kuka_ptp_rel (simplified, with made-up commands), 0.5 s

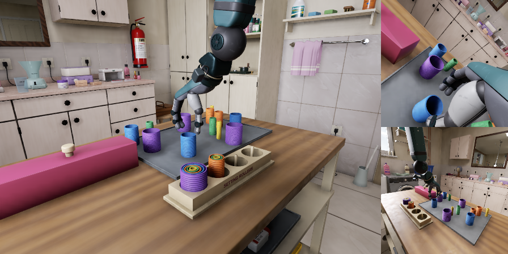R joints -3 58 111 -26 0, 582 40 91, 0 0 -100, 100 5 0, 51, tips 15 14 125, 24 80 125, 7 80 125. Torso joints 808. Camera 138 417 274, 72 -62 -30, -66 -75 -2

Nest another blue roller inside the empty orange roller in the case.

PTP_REL {A1 0.01, A2 4.67, A3 -2.76, A4 -1.92, A5 -0.01}
GRIP(41.2)
SET_thumb({thumb_x -0.1, thumb_y 5.2, thumb_z 0.0})
SET_index({index_x 0.2, index_y -5.3, index_z 0.0})
SET_middle({middle_x 0.0, middle_y -5.1, middle_z 0.0})
